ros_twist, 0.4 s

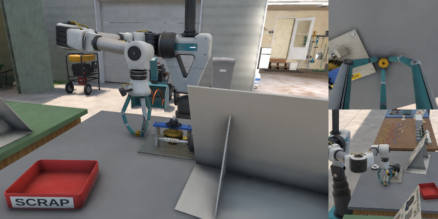R 439 -68 18, 0 0 -100, -68 -74 0, 39, tips 0 -26 199, 23 13 200, -22 13 199. Base. Camera 1068 274 340, -89 -34 -31, -37 93 3

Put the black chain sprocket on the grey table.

twist: {linear: {x: 0.004, y: 0.051, z: 0.174}, angular: {x: 0.00, y: 0.01, z: -0.53}}
gripper: {position: 0.041}
thumb: {thumb_x: 0.000, thumb_y: 0.000, thumb_z: 0.000}
index: {index_x: 0.000, index_y: 0.000, index_z: 0.000}
middle: {middle_x: 0.000, middle_y: 0.000, middle_z: 0.000}
cmd_vel: {linear: {x: 0.000, y: 0.000}, angular: {z: 0.000}}
